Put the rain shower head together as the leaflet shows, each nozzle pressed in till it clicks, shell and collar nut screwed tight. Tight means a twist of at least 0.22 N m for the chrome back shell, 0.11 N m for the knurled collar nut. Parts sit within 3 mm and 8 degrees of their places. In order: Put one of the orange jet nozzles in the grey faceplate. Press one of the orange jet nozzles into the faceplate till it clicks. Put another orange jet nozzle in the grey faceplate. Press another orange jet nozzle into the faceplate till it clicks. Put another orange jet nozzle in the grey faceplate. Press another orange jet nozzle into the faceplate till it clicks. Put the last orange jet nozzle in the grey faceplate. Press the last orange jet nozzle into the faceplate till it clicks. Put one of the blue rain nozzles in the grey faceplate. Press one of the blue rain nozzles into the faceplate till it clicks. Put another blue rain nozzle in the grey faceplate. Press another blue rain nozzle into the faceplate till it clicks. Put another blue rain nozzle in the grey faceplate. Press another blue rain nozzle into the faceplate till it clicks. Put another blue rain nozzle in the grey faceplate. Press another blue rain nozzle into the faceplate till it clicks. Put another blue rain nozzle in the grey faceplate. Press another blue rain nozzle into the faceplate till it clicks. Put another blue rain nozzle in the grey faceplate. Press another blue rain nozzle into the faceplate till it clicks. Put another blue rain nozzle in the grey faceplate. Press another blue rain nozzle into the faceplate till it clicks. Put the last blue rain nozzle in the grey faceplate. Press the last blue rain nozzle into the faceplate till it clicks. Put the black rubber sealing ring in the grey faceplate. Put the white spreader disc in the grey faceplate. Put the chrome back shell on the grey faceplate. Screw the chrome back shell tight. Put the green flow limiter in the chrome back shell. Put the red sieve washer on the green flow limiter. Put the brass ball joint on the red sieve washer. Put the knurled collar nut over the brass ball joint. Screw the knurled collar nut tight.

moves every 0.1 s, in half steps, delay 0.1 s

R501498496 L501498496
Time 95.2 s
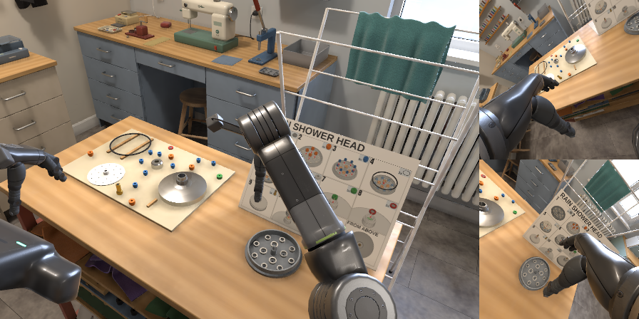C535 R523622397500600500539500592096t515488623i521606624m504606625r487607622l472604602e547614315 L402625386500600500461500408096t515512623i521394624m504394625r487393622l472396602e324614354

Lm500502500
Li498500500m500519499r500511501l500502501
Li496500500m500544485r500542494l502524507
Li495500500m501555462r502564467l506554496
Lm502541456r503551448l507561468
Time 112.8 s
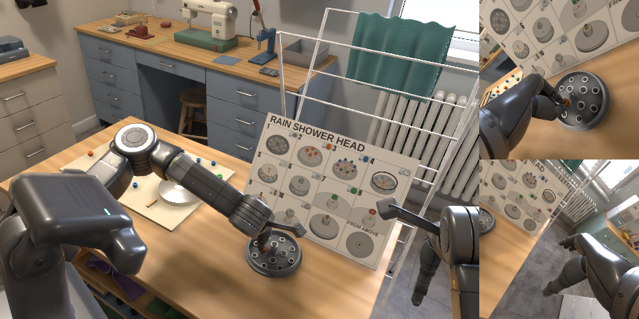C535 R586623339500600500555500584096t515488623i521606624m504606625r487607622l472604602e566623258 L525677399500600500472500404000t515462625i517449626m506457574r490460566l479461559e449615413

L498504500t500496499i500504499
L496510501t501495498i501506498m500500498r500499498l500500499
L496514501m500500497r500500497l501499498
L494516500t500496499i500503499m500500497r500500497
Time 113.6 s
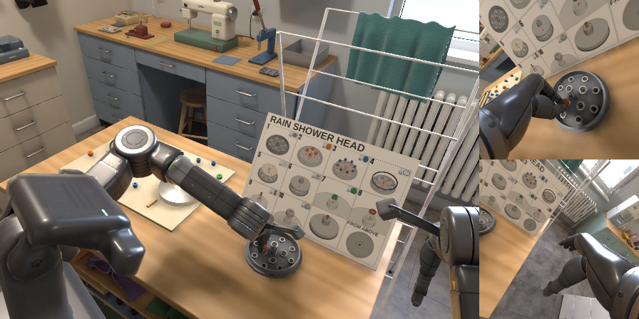C535 R586623339500600500555500584096t515488623i521606624m504606625r487607622l472604602e566623258 L524679399501600501472501404000t515463625i517452625m506457572r490460564l479460558e449616413

Lt500496499i500497501l500500501
Ll500500501
hold
hold
Lt500496499
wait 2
Lt500497499
Li500496501
L495512497t500498499i499495501
L497504495t500505499i498488502m500500501
L499488496t500512499i498482501r500500501
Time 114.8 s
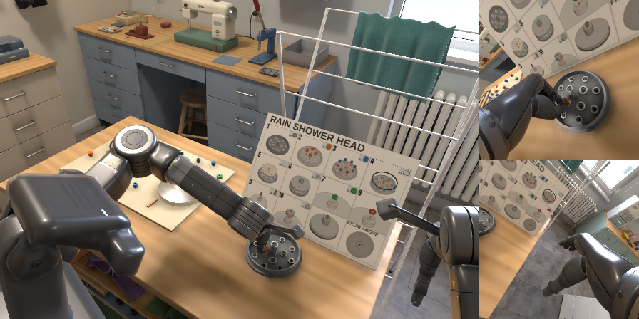C535 R586623339500600500555500584096t515488623i521606624m504606625r487607622l472604602e566623258 L524678399501600500472500404000t515464625i517451625m506457574r490460565l479461559e449616413

L497470497500500502500t500513499i498478501
L483454508i498481499e484472500
L461450525500498500500i499491499e458468512
L433460545500496500500
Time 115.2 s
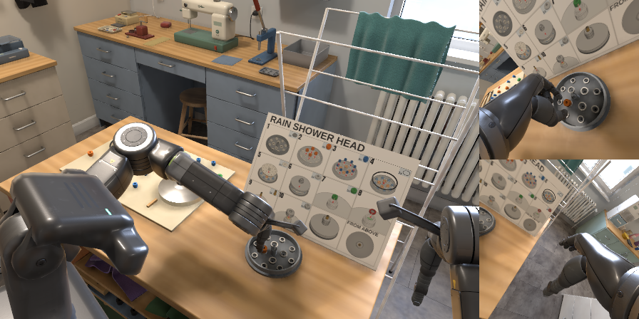C535 R587623339500600500555500584096t515488623i521606624m504606625r487607622l472604602e566623258 L521671401500600500472500404019t515476624i515428626m507457574r490460566l479461559e445611414

L410478562500496500500i500501500
L395488573500496500500
L390496575t500499500e379510531
L390498575500498502500e375512522
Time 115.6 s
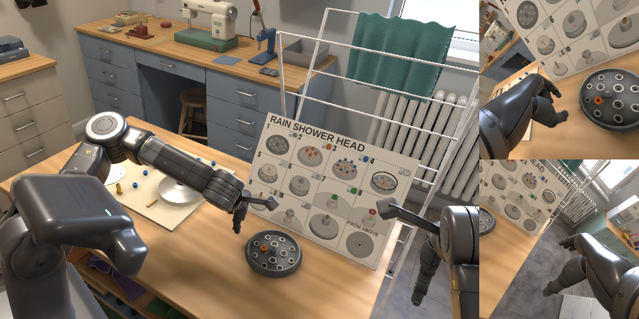C535 R586623339500600500555500584096t515488623i521606624m504606625r487607622l472604602e566623258 L501668415500600500475500403019t515477624i515429626m507457574r490460566l479461559e422612422

L390498575500496502500e375522514
L393498574500496500500e373524503
L393502574
L392498576500498500500
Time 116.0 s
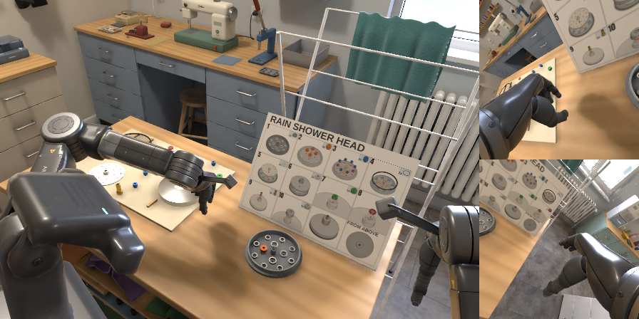C535 R586623339500600500555500584096t515488623i521606624m504606625r487607622l472604602e566623258 L482668429500600500477500403018t515476624i515429626m507457574r490460566l479461559e395617423

L390498575500496502500
L391498574
L391498574502496500500
L390498575
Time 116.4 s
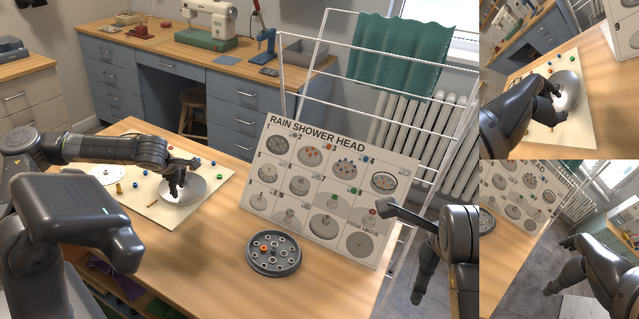C535 R586623339500600500555500584096t515488623i521606624m504606625r487607622l472604602e566623258 L459668445500600499478499402018t515476624i515429626m507457574r490460566l479461559e372627417

L393498574500496500500
L393498574500496500500
L395498574502496500500
L390498575
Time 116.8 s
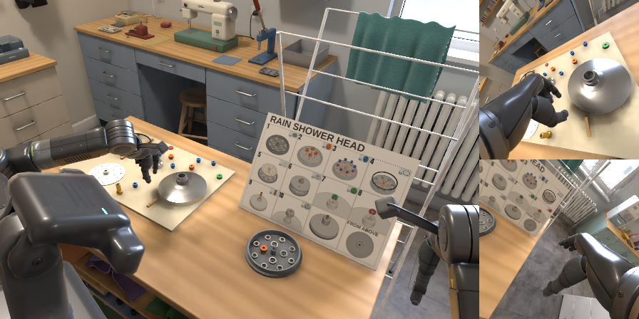C535 R586623339500600500555500584096t515488623i521606624m504606625r487607622l472604602e566623258 L437668461500600499481499402018t515476624i515429626m507457574r490460566l479461559e358635408

L391498574502496500500
L393498572500496500500
L393498574500496500500e482516481
L393496572e491514487
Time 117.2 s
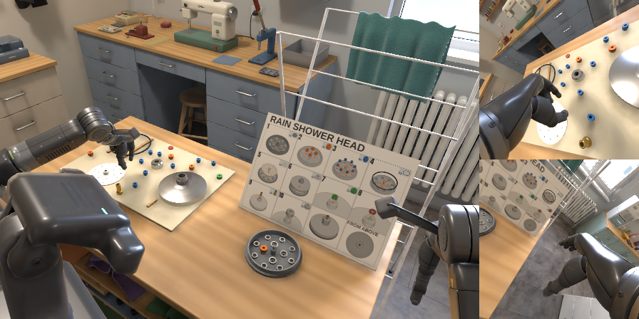C535 R586623339500600500555500584096t515488623i521606624m504606625r487607622l472604602e566623258 L411668480500600499484499401018t515476624i515429626m507457574r490460566l479461559e351639403

L393496572502496500500e498508493
L395496573e502498500
L398500567502496500500e509492506
L408504561e513490514
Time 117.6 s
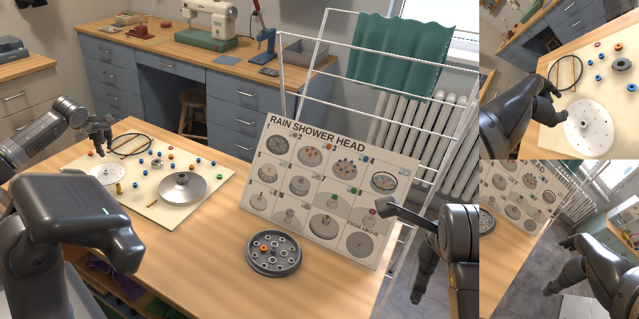C535 R586623339500600500555500584096t515488623i521606624m504606625r487607622l472604602e566623258 L392668493501600499485499401018t515476624i515429626m507457574r490460566l479461559e352639403

L425510553501496502500
L447518538
L470524519
L486522507
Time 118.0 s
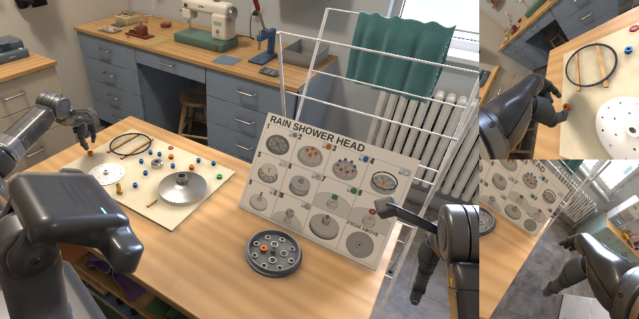C535 R586623339500600500555500584096t515488623i521606624m504606625r487607622l472604602e566623258 L377672503500600499487499401018t515476624i515429626m507457574r490460566l479461559e354637405

hold
hold
hold
hold
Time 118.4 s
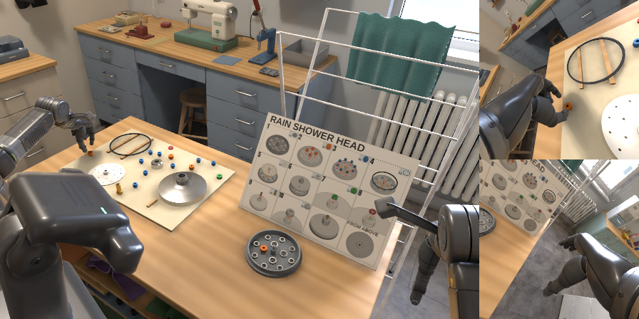C535 R586623339500600500555500584096t515488623i521606624m504606625r487607622l472604602e566623258 L376674504500600500488500401018t515476624i515429626m507457574r490460566l479461559e354637405

hold
L503496497
L503496495
hold
hold
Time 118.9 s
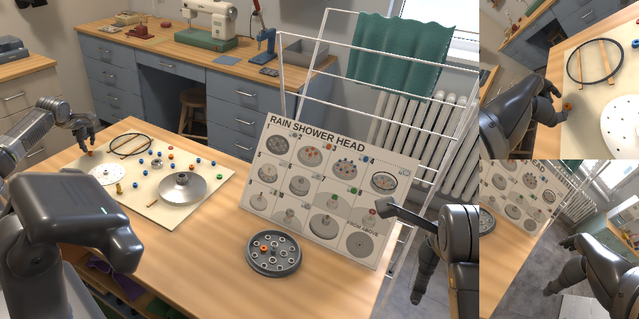C535 R586623339500600500555500584096t515488623i521606624m504606625r487607622l472604602e566623258 L377674504500600500488500401018t515476624i515429626m507457574r490460566l479461559e354638405

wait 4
L501514494
L504528493500500498500
L501528494
L501518496
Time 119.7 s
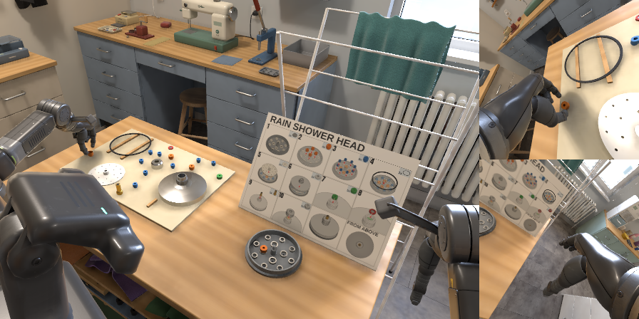C535 R586623339500600500555500584096t515488623i521606624m504606625r487607622l472604602e566623258 L377678503500600500488500401018t515476624i515429626m507457574r490460566l479461559e353638404

hold
hold
hold
Lt500499500i500502500
Lt500497500i500504500
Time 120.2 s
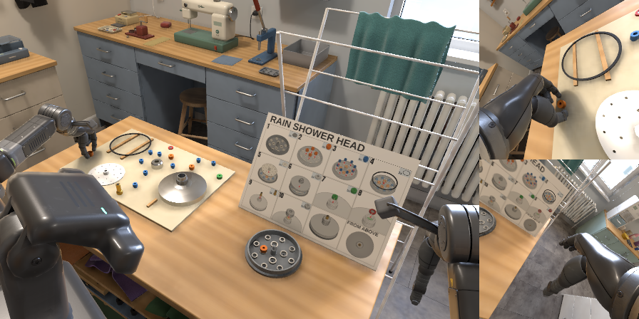C535 R586623339500600500555500584096t515488623i521606624m504606625r487607622l472604602e566623258 L377680503500600500488500401018t515476624i515429626m507457574r490460566l479461559e353638404

Li500504500
Lt500497501i500504500
Lt500497501i500504500
Lt500497500i500504500
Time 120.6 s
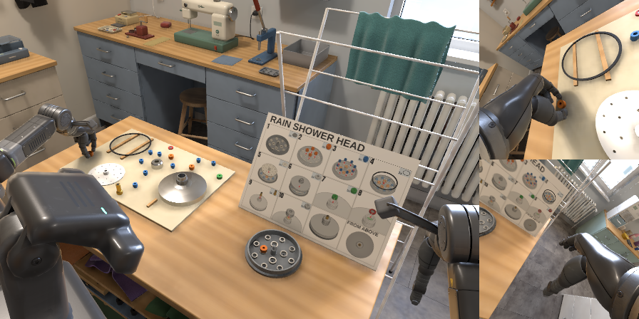C535 R586623339500600500555500584096t515488623i521606624m504606625r487607622l472604602e566623258 L377680503500600500488500401012t515473625i515434626m507457574r490460566l479461559e353638404

Lt500495500i500504500
Lt500495500i500504500
Lt500496500i500505500
Lt500498499i500502499
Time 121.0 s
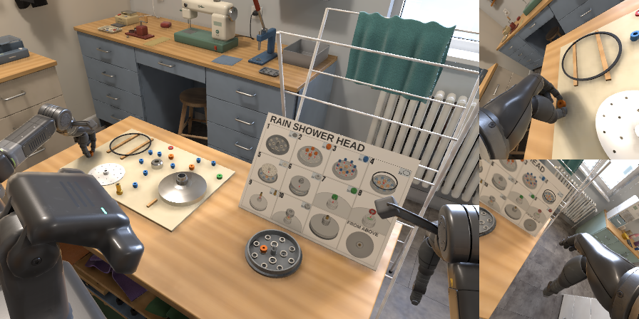C535 R586623339500600500555500584096t515488623i521606624m504606625r487607622l472604602e566623258 L377680503500600500488500401007t515469625i515438626m507457574r490460566l479461559e353638404

L499494498t501497498i501504498m500500498r500500498l500500499
L499476498t500494498i501506498m500500497r500500497l500500498
L503454497i501505499
L513430489i500505499m500500497r500500498l500499498
L530420479500502500500
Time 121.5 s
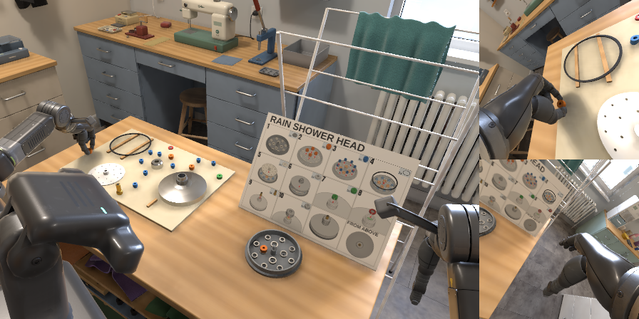C535 R586623339500600500555500584096t515488623i521606624m504606625r487607622l472604602e566623258 L378674503500600500488500401006t515468624i516438626m507457572r491460563l479461557e353638405

L562428458500504500500i501506499r499499498
L592450439
L609472426500502502500
L617490422500504500500
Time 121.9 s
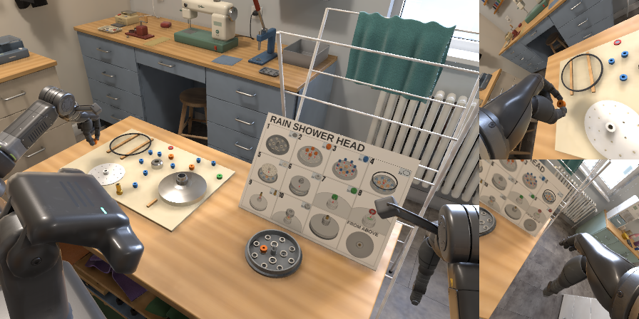C535 R586623339500600500555500584096t515488623i521606624m504606625r487607622l472604602e566623258 L392662494500600500486500401006t514468624i516439626m507456570r490459562l478460556e352638404

L619498423
L619498421
L619498421498502500500t501495499m500500499l501500499
L621498421498504500500
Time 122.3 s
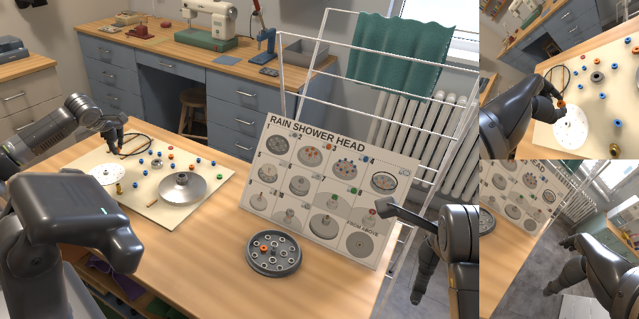C535 R586623339500600500555500584096t515488623i521606624m504606625r487607622l472604602e566623258 L420661476500600501484501401006t515468624i516439626m507456570r490459562l478460556e355636406

L619498423498504500500
Re502500500 L619498421498504500500e551464536
L619498419e561456536
L617494420500504500500e573450539
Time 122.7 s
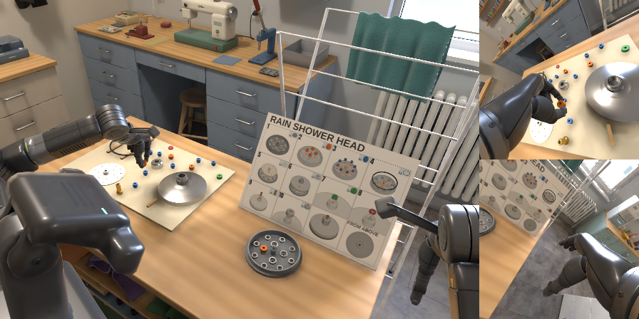C535 R586623339500600500555500583096t515488623i521606624m504606625r487607622l472604602e566623258 L442661462500600500482500402006t515469624i516439626m507456569r490459561l479460556e365629413

L619500421e583450539
L620496423
L617498422500502500500
L617498420500504498500
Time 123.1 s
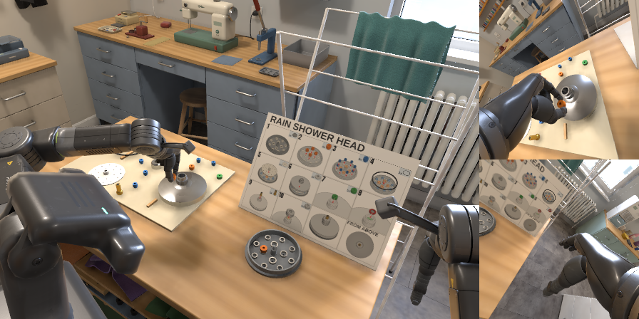C535 R586623339500600500555500584096t515488623i521606624m504606625r487607622l472604602e566623258 L466661446500600500480500402006t515469624i516439626m507456569r490459561l479460556e385619421

L617498422499504498500e618458515
L619498423498504500500e629458506
L617496422e631464496
L619498421500504500500t502495499e635476487
